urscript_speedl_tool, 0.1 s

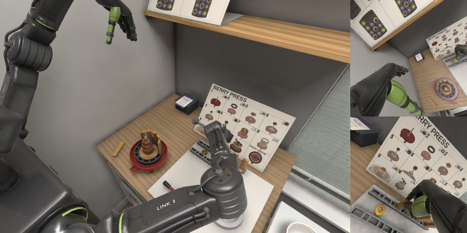R 196 692 529, 0 100 0, 65 0 76, 0, tips 15 37 124, 16 57 126, 7 44 69, -10 40 60, -21 40 55. L -186 211 615, -10 97 -20, -49 -22 -84, 96, tips 15 12 123, 21 -106 124, 4 -106 125, -13 -107 122, -28 -104 102. Base. Camera 1651, -2 69 72, 100 2 0

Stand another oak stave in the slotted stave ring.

speedl(in_tool([0.002, 0.000, -0.012, 0.00, 0.00, 0.00]), a=5) # right
rq_move(255) # right
set_thumb([0.000, 0.000, 0.000]) # right
set_index([0.000, 0.000, 0.000]) # right
set_middle([0.000, 0.000, -0.009]) # right
set_ring([0.000, 0.000, 0.000]) # right
set_little([-0.003, -0.002, -0.010]) # right
speedl(in_tool([0.000, 0.000, 0.000, 0.00, 0.00, 0.00]), a=5) # left
rq_move(0) # left
set_thumb([0.000, 0.000, 0.000]) # left
set_index([0.000, 0.000, 0.000]) # left
set_middle([0.000, 0.000, 0.000]) # left
set_ring([0.000, 0.000, 0.000]) # left
set_little([0.000, 0.000, 0.000]) # left
set_base([0.000, 0.000, 0.00])
